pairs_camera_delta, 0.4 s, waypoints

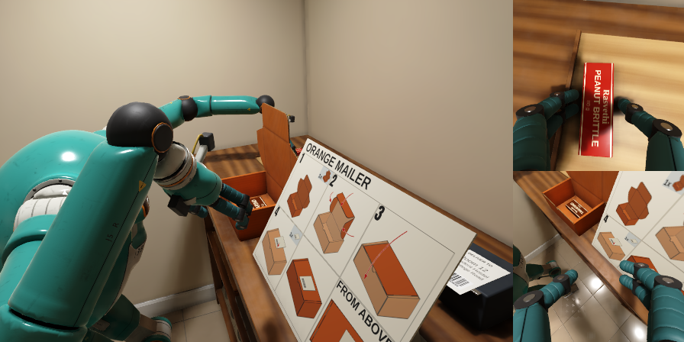R -61 74 578, 30 49 81, 92 8 -39, 60, tips 0 -39 146, 12 38 146, -12 38 146. L 139 -82 1403, 45 72 53, 39 37 -84, 56, tips 0 37 146, 12 -36 146, -12 -37 146. Base. Camera 1333, -8 -93 -37

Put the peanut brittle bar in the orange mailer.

R: position x=+0 y=+0 z=+0 grip=+1 thumb thumb_x=+0 thumb_y=+0 thumb_z=+0 index index_x=+0 index_y=+0 index_z=+0 middle middle_x=+0 middle_y=+0 middle_z=+0 | L: position x=+0 y=+0 z=+0 rotation rx=+0.1 ry=+0.0 rz=+0.0 grip=-15 thumb thumb_x=+0 thumb_y=-9 thumb_z=+0 index index_x=+0 index_y=+9 index_z=+1 middle middle_x=+0 middle_y=+7 middle_z=+0 | base forward=+0 left=+0 turn_left=+0.0
